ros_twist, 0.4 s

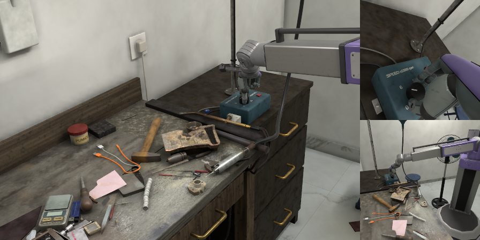R 376 -728 39, 1 0 -100, -24 -97 0, 27, tips 14 24 122, 24 66 123, 6 66 122, -8 28 65, -17 31 57. Camera 702 592 669, -6 -88 -46, -99 11 -7

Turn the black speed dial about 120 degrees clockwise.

twist: {linear: {x: 0.001, y: -0.001, z: 0.000}, angular: {x: -0.04, y: -0.07, z: -0.99}}
gripper: {position: 0.012}
thumb: {thumb_x: 0.000, thumb_y: 0.000, thumb_z: 0.000}
index: {index_x: 0.000, index_y: 0.000, index_z: 0.000}
middle: {middle_x: 0.000, middle_y: 0.000, middle_z: 0.000}
ring: {ring_x: 0.000, ring_y: 0.000, ring_z: 0.000}
little: {little_x: 0.000, little_y: 0.000, little_z: 0.000}
